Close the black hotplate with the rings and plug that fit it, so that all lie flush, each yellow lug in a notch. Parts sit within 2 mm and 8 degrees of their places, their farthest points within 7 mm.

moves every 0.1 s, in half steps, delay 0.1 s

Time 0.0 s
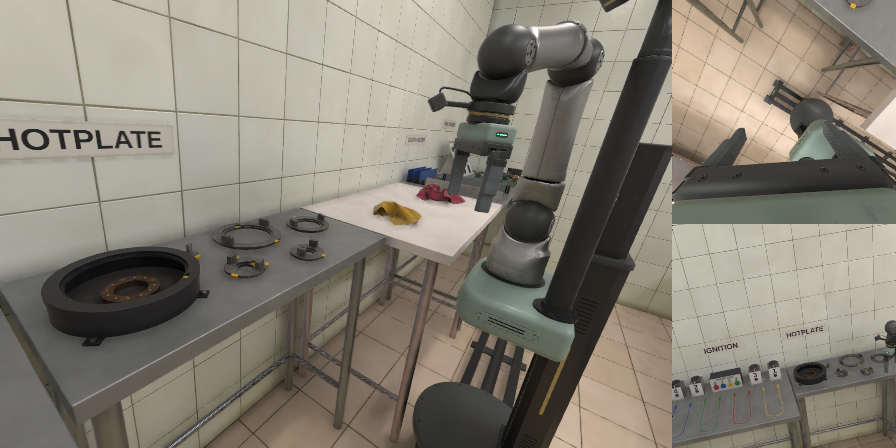C519 R555531380497600500497500600110e624460440

hold
B500503500
B500512500
B500525500
B500537500
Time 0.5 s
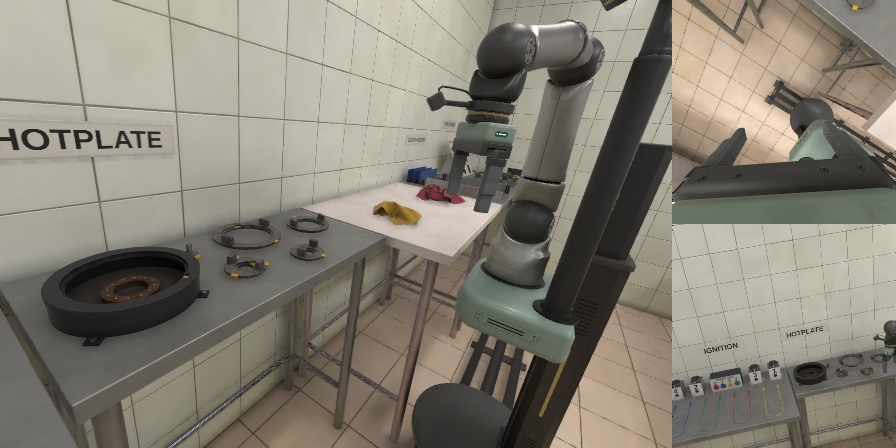C519 R554531378497600499497501600110e623460439

B500546500
B500553500
B500559500
B500563500
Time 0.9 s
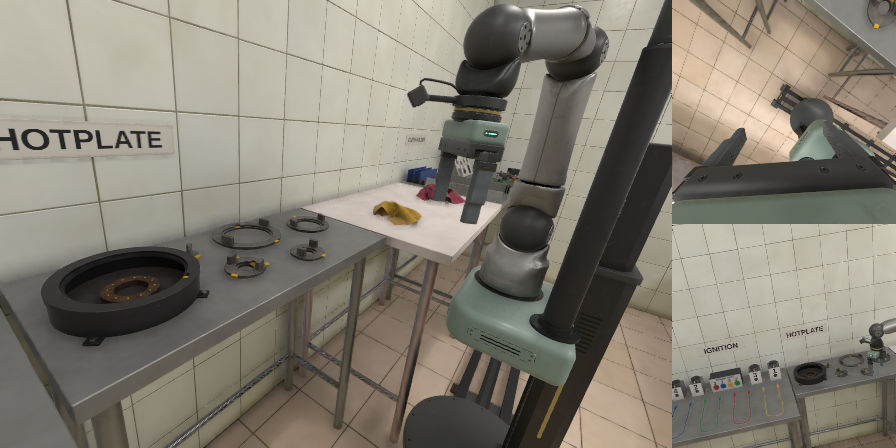C519 R543531363497600499497500600110e612460423

B500564500
B500561500
B500557500
B500551500
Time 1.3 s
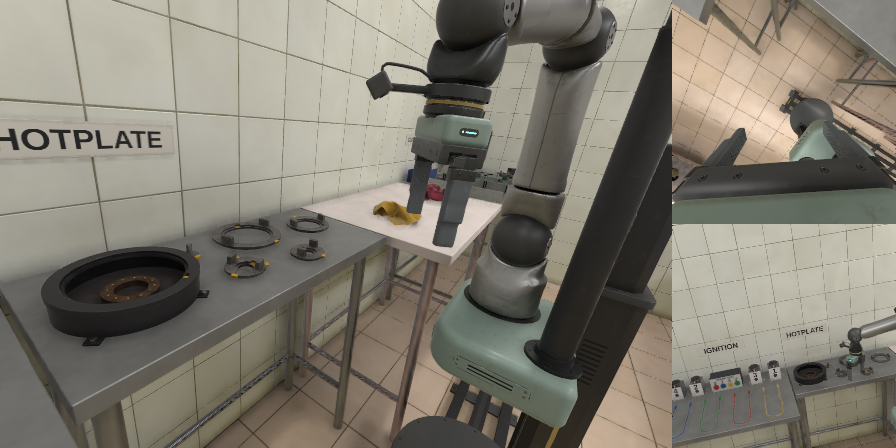C519 R525531337497600500497500600110e595460400

B500542499
B500532499
B500521500
B500509501
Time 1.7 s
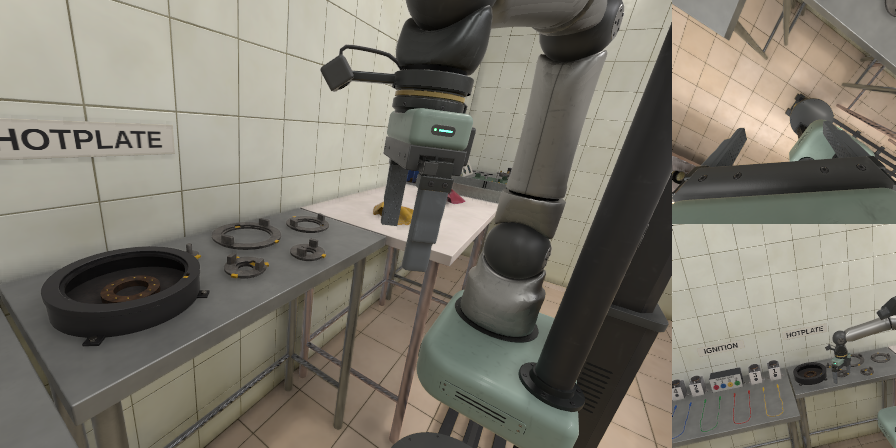C519 R514531323497600500497500600110e584460384

hold
hold
hold
hold
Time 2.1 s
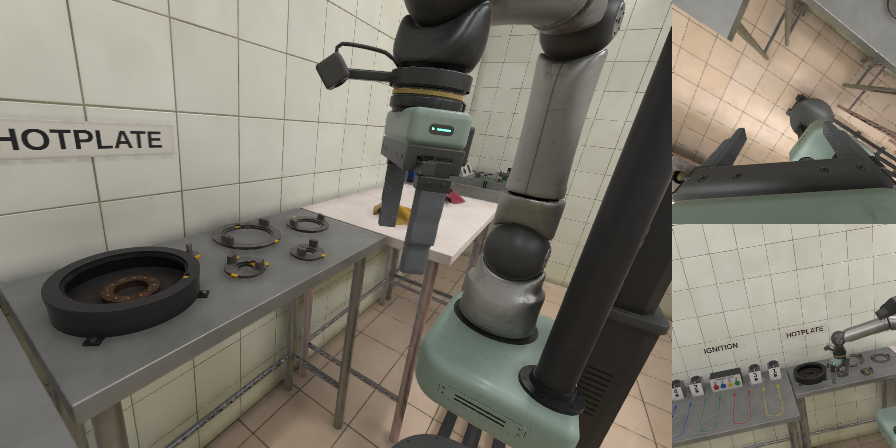C519 R514531323497600500497500600110e583460382

R496502511500500500460
R489506529500502500460
R477510551500510502460
R467514571500520502460
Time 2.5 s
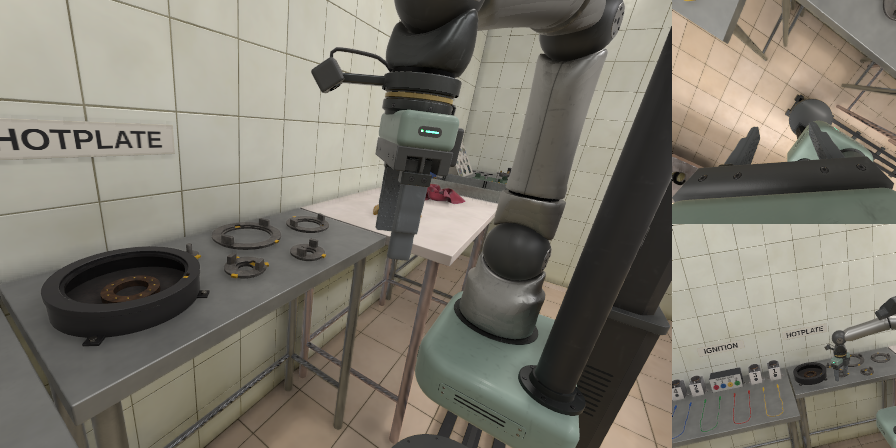C519 R512532327497600500499500600068e583460383

R462516589499536506500
R456518598498554510500
R456520602495566515500
R455520598491572519500
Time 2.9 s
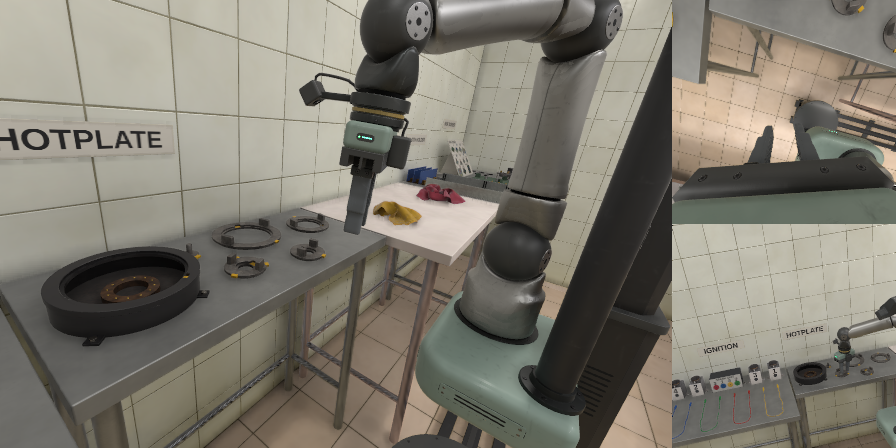C519 R503536347491600500532503595030e586459388

R455518596488574520500
R453516595486572520500
R455516596484572520500
R455518598484574520500
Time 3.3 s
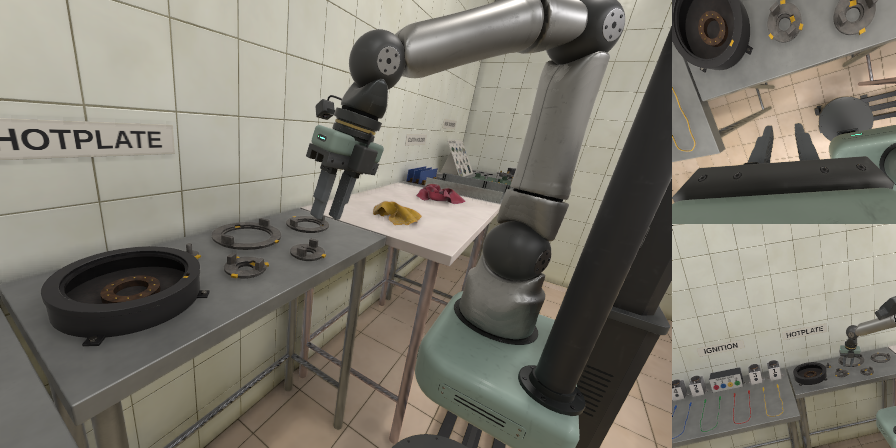C519 R493540368476597499576519562030e591459392

R455518598485572518500
R454518602483572515500
R456518602481574513500
R456518602480574511500
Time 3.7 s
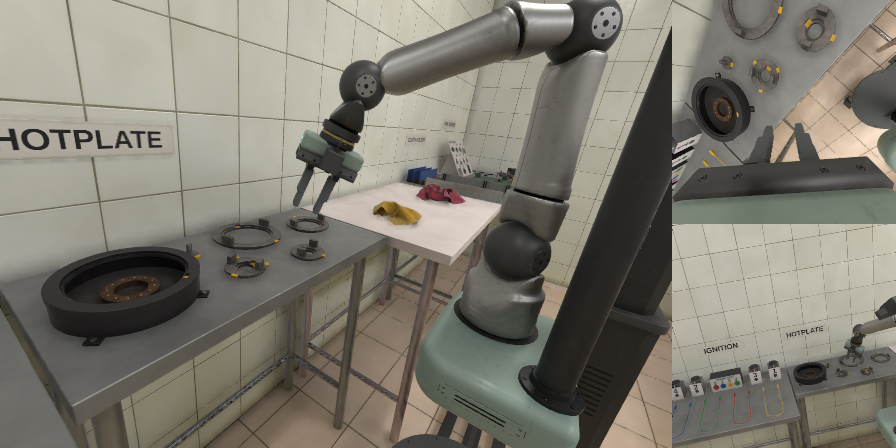C519 R483544391464593504593535509030e590459392

R456518602480574509500
R457520604480574509500
R458520602478572508500
R458518602478572508500
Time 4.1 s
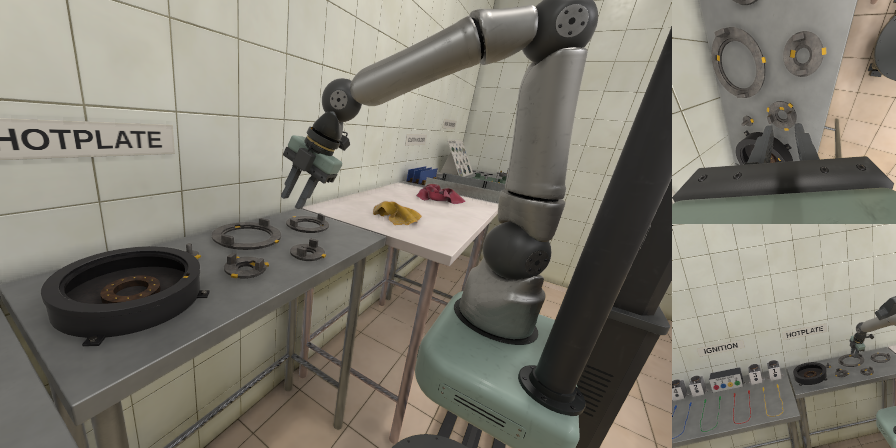C519 R473548414462592510579538452030e579460390

R458520602478572508500
R458520600476572510500e421520498
R456520600475572514500
R455520598475570516500
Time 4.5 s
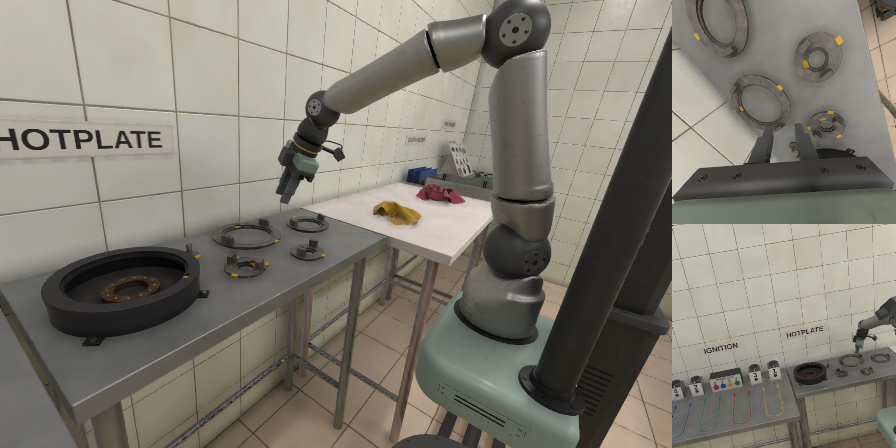C519 R464553437462592514537529412030e562463390

R456526600473570518500
R456532598473566518500
R454540591477558516500
R453548585481546515500
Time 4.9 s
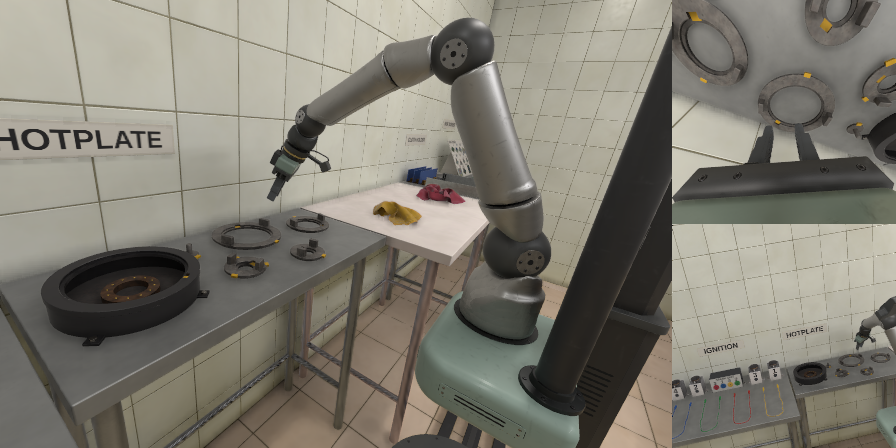C519 R455558456459590516490512401030e545471395

R458556568486530510500
R467558551493516505500e447544533
R477546526e464532520
R488532512e482518511
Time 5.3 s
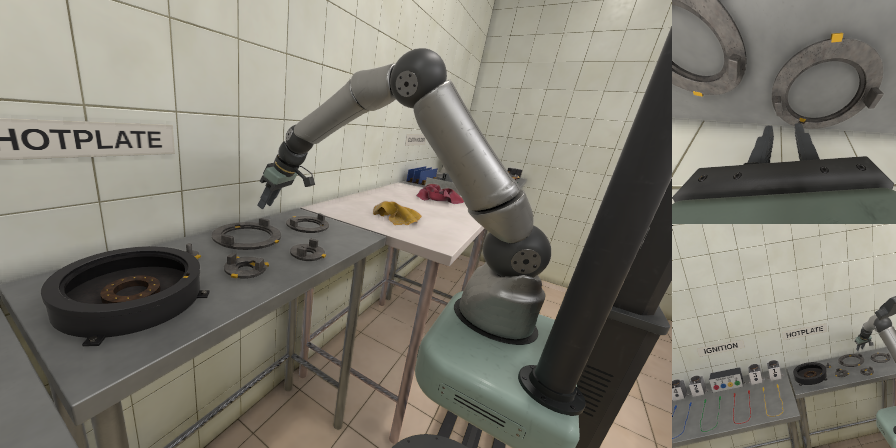C519 R446571473457589517464500407030e531481404

R495514503e493508505
R498506500500500502500e500502502
hold
hold
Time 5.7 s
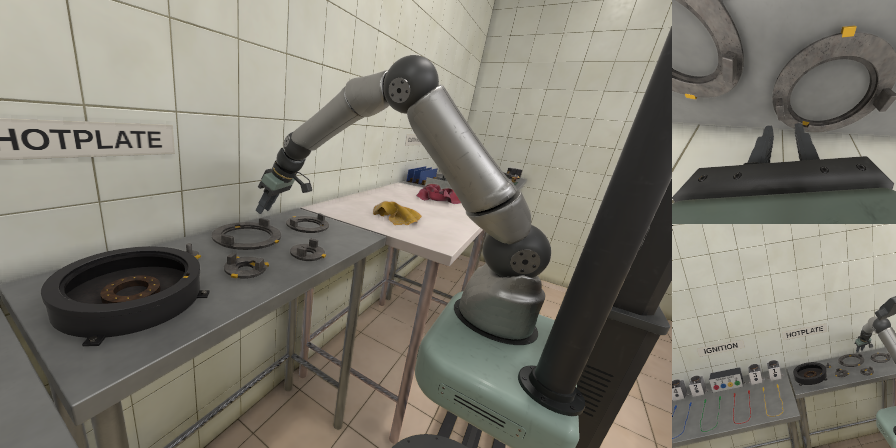C519 R445574474456588517464500407030e528484406

R504510501
R506520503
R503534505
R502542502
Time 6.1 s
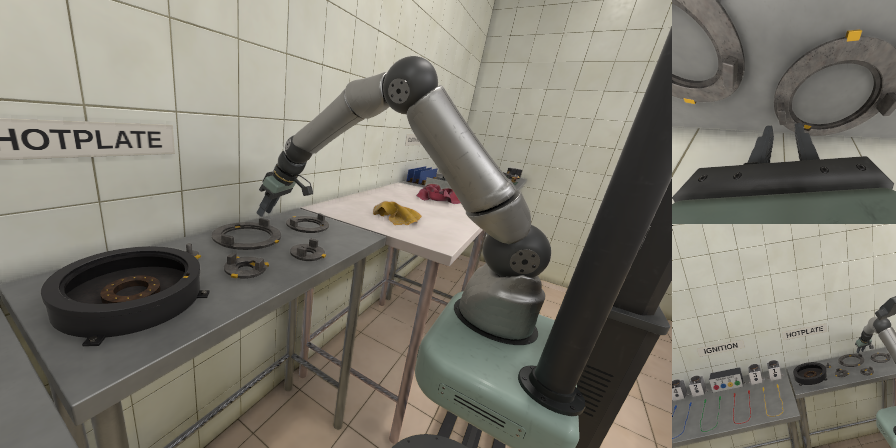C519 R445577474456588517464500407030e528484407

R500538502
R498528502500500500488
R498522502
R498514502
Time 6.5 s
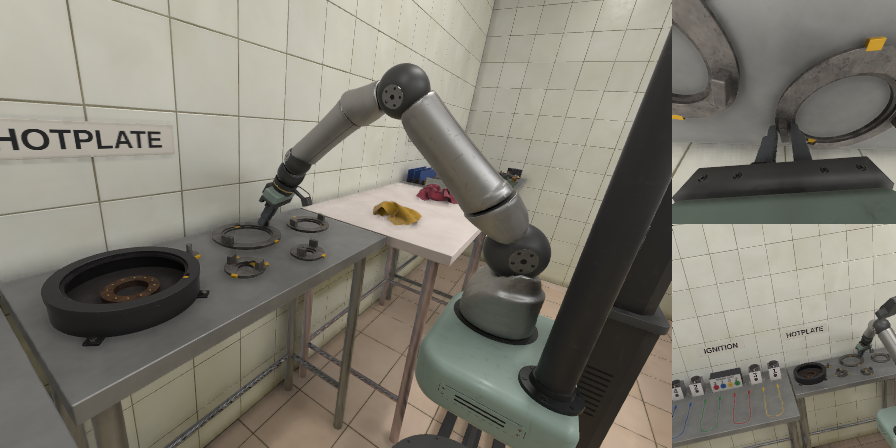C519 R445585475456588516464500407018e526487409

R498510502500500500482
hold
R498510500
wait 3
R498502500504500499500
R496494497509500495500
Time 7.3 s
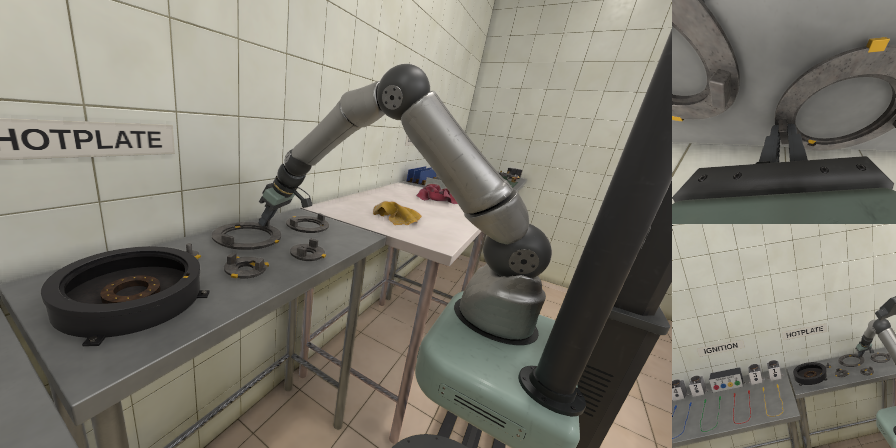C519 R445585475456588517464500407011e526487410

R497476495520500491500
R496456489531500487500
R491440480541500485500
R487428471550500482500
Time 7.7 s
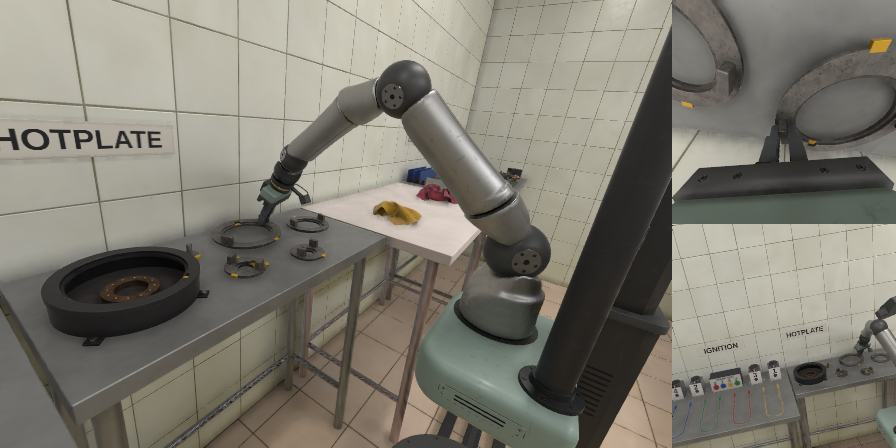C519 R445580474461588527464513407011e524486401

R481420458557500477500e471536341
R477418447563500476500e469562328
R471420434565498477500e474584333
R468428427563498476500e479602350
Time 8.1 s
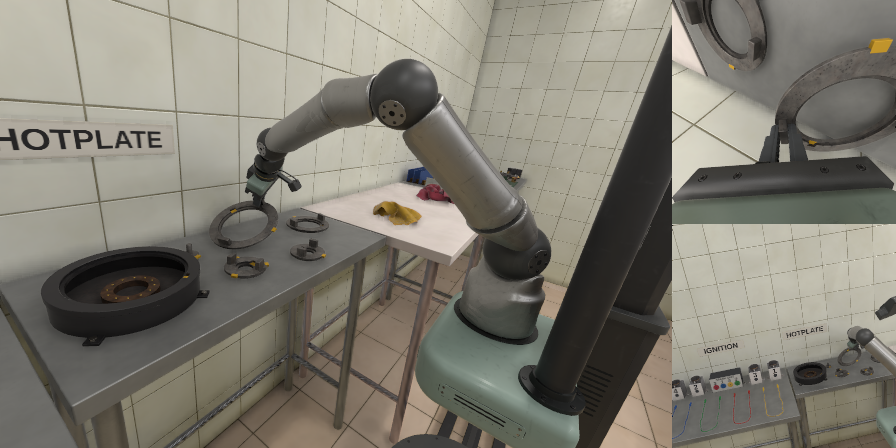C519 R442564467474575560469553421012e519493371

R468442425556498479500e485606376
R472454430548498482500
R474460441537498486500
R481464456526498490500
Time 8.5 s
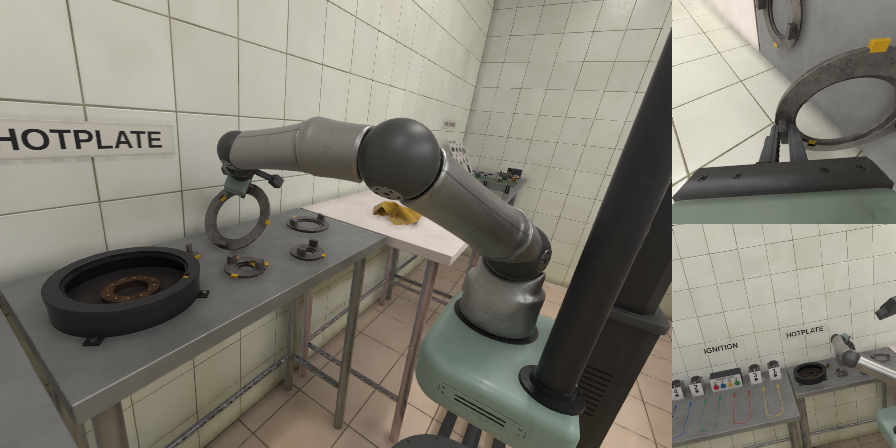C519 R437551454483550585479582447011e515514344

R490464476515498496500
R497464491506500501500
R500472498502500500500
hold
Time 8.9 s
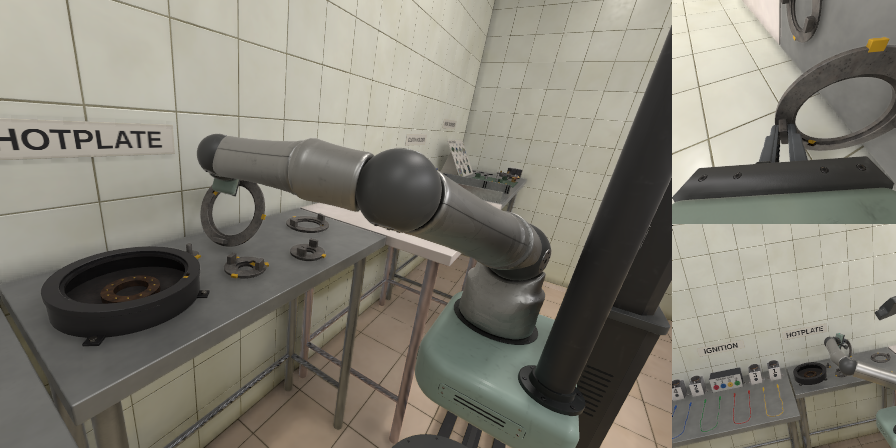C519 R434544446485537592485591461011e516520339

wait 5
R502494498
hold
hold
hold
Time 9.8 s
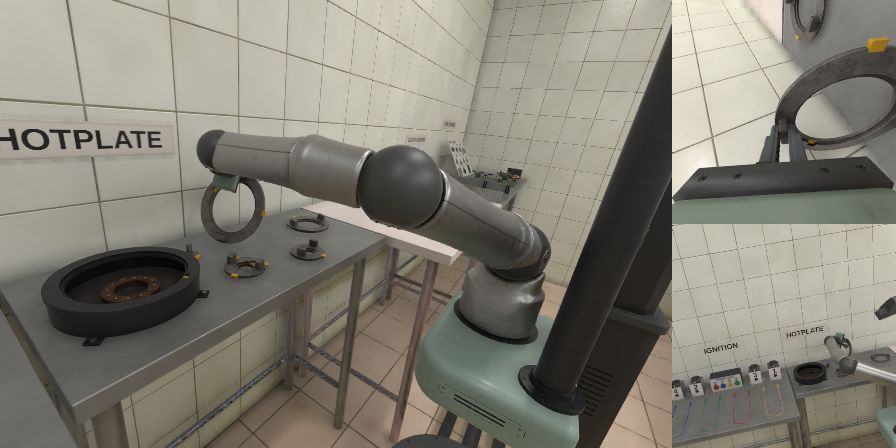C519 R434542446485536592486591462011e516519339

R502486498
R500474498
R499456494
R498444487
R494440477502496502500
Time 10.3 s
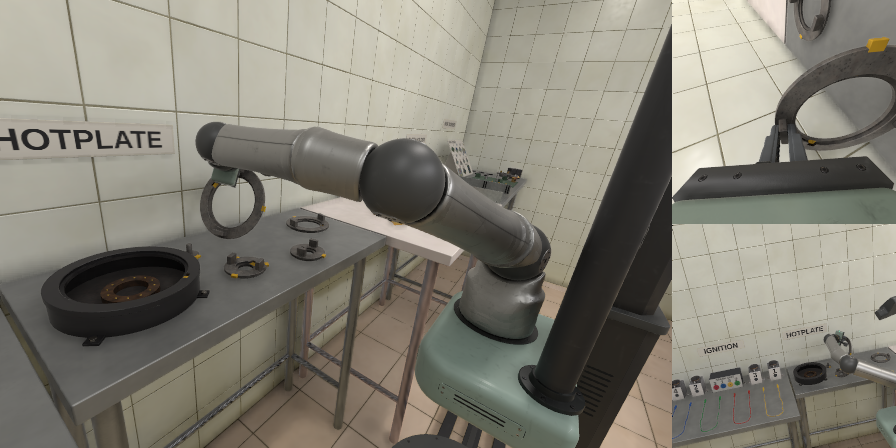C519 R434539446485536592486591462011e517517340

R490446466499494504500
R486456453497492504500
R484464442498490502500
R478478427498486502500e522490477
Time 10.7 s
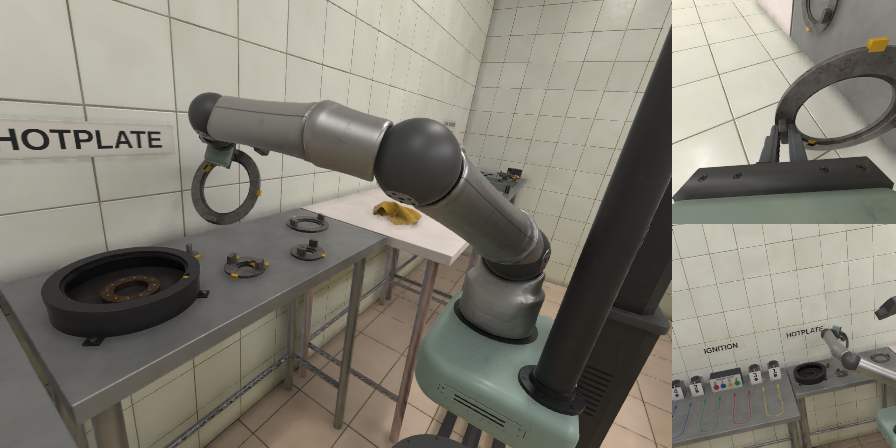C519 R432528440482537591486591461011e521511339

R472488416493484503500e525492476
R466496403489480504500
R462498392489478504500
R458500383487478504500
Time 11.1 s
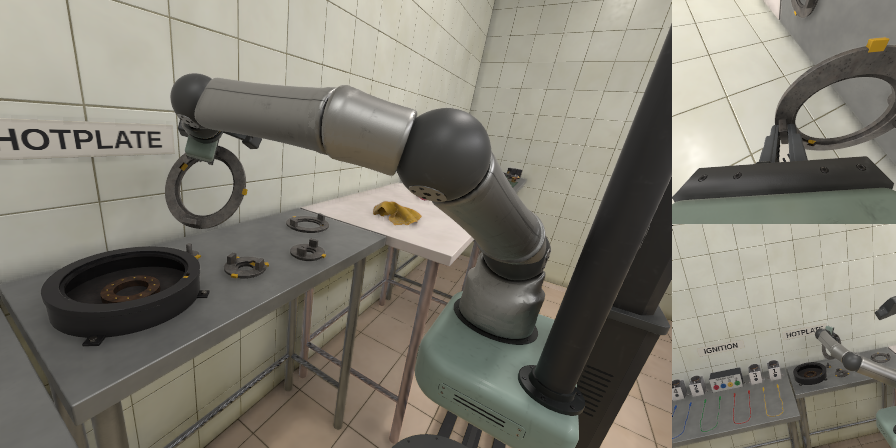C519 R425525421469542586491588454011e526508335

R456502383487476504500
R455502387487476502500
R455504387488478500500
R457504399491484503500e490516496
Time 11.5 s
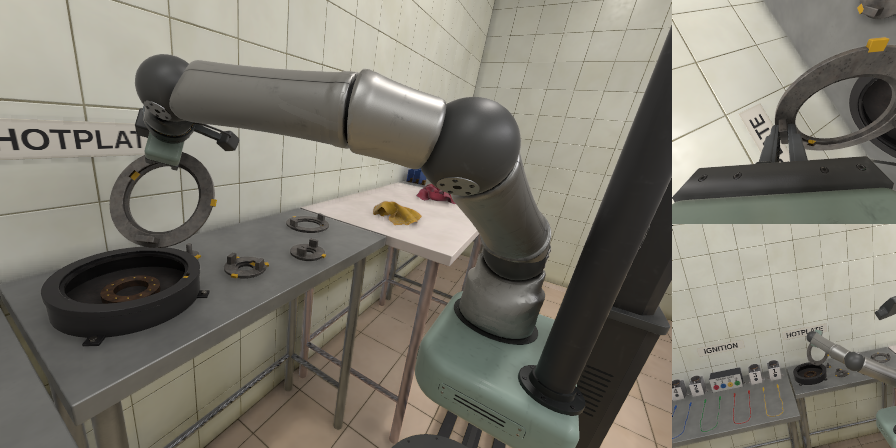C519 R415526395454549575499583445011e530505332

R465508411495488503500
R475518435
R485524459
R492524478
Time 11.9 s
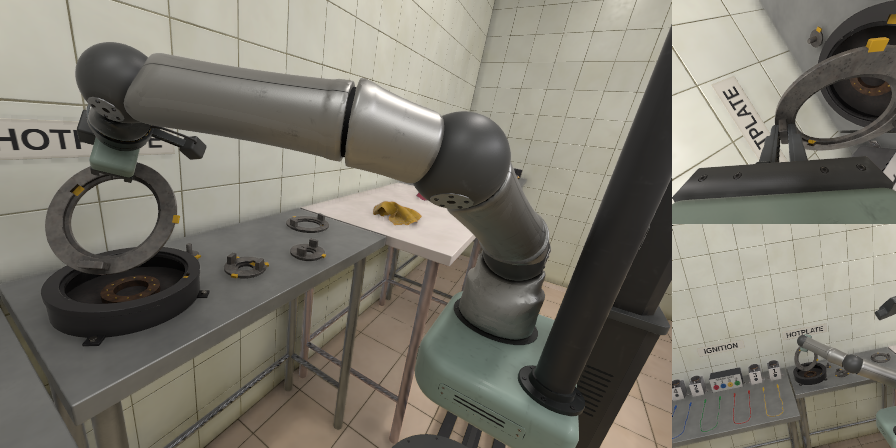C519 R407529375448551568504581442011e528510331

R498518489498500500500
hold
R502498500
hold
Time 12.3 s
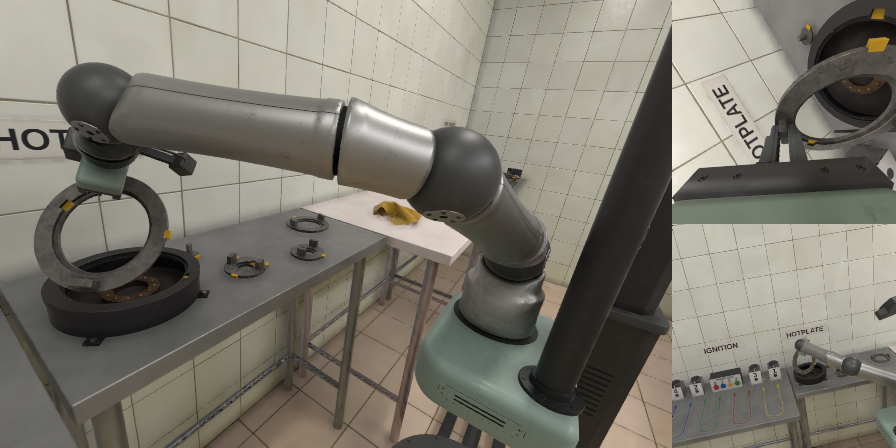C519 R406534372448551568504581442011e527513330

hold
R506504503
R507514505498500502500
R506520503
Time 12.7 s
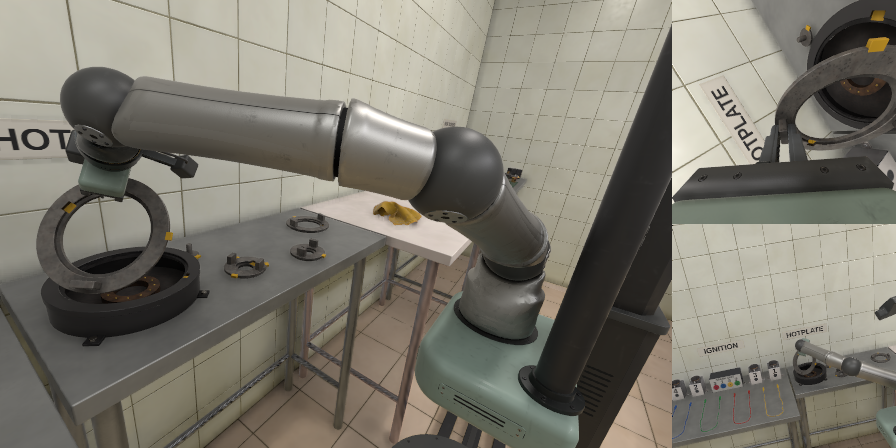C519 R406535373448551568504581442011e527513330

R504520503496500499500
R503516505494500499500
R503510509492500501500
R502510514486500500500
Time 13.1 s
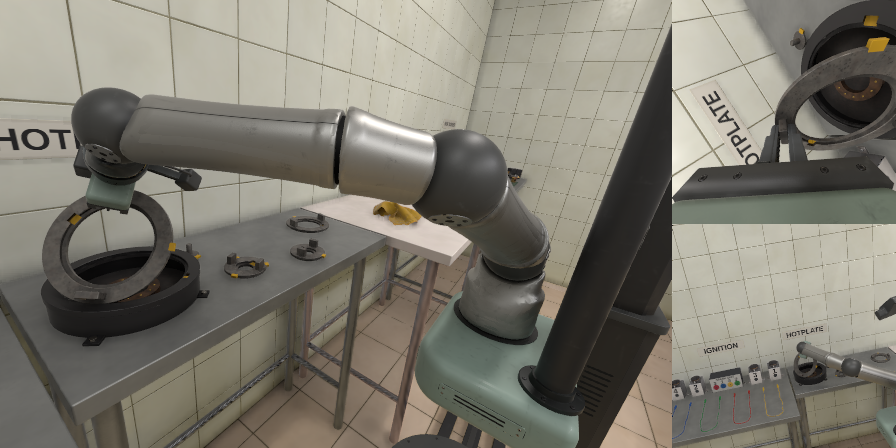C519 R407540374448553567504580440011e528513329

R498518522480500499500
R498528532470500499500
R499540538464500498500
R499550542456500496500
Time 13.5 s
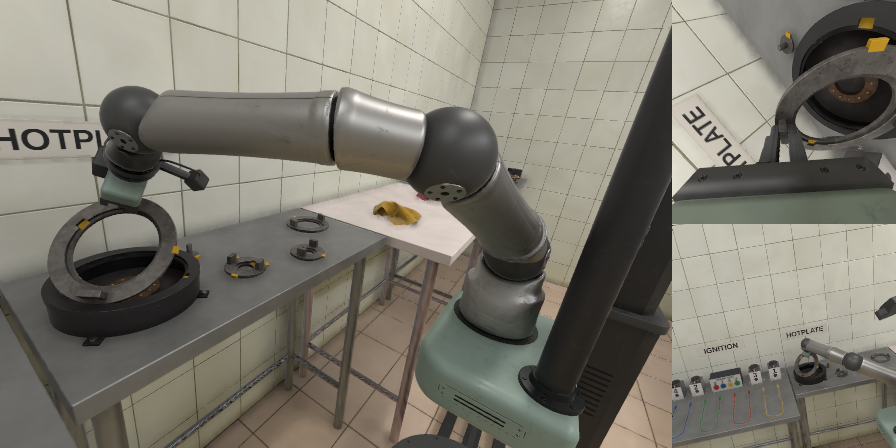C519 R406545379448563558505570429011e526508334

R497556542452500496500e480462568
R498562536450500497500e477470571
R499564530452500498500e478474577
R500564522456500498500e479480575
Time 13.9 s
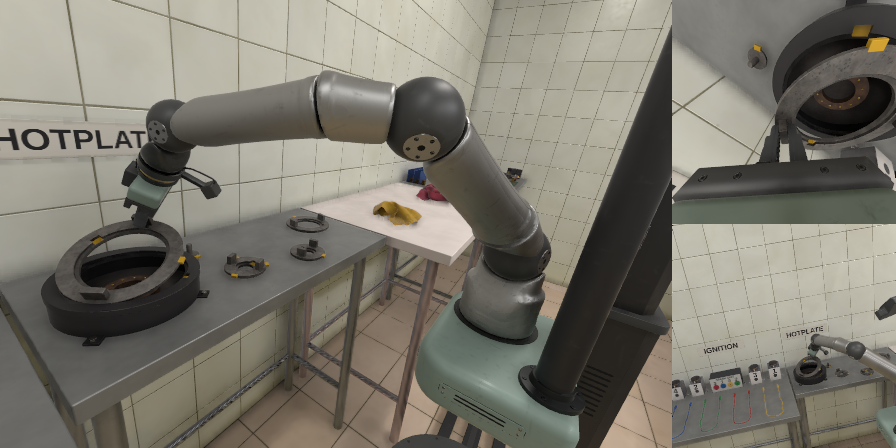C519 R405560390451582528507536407011e522500349

R501556516460500497500e480488570
R503544509470502499500e483494552
R501530504478502498500
R502520502484500499500
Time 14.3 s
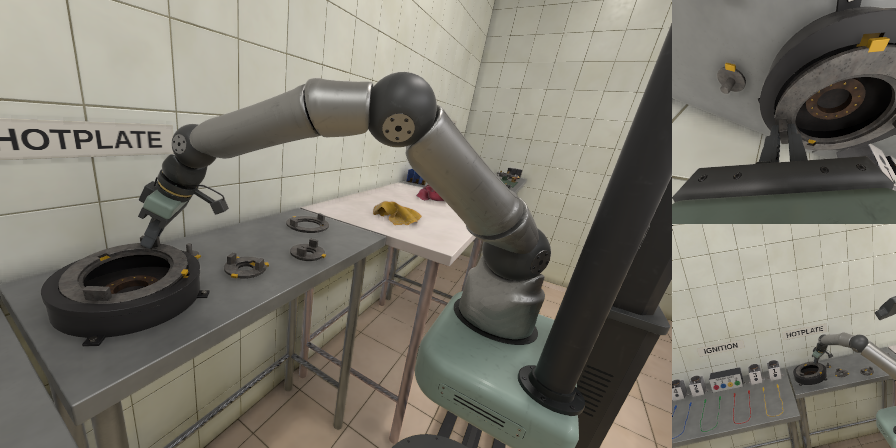C519 R405572393452588504507508401011e518497365

R500514500488500500500
R502508502492500501500
R502506502
R502502502498500500500
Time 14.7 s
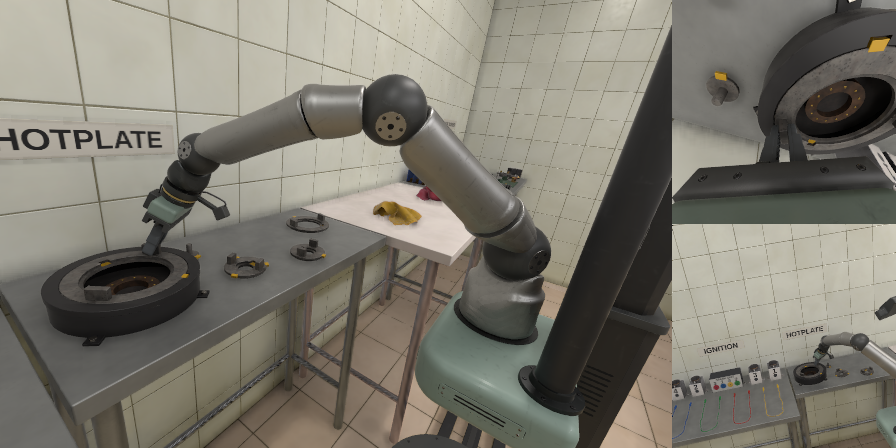C519 R405575393453588497507500400011e516497370

hold
hold
R500500502500500500511
R500498502
hold
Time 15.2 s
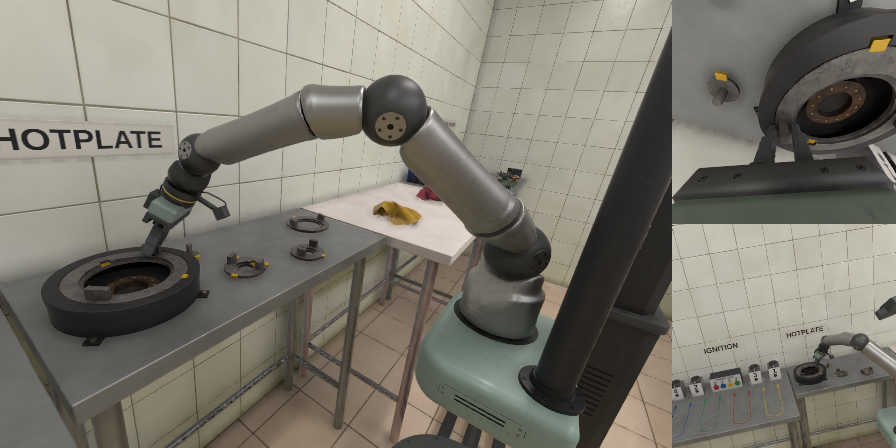C519 R405576393453588496507500400020e516497370

hold
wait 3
R504490501
R506480501
R511466504
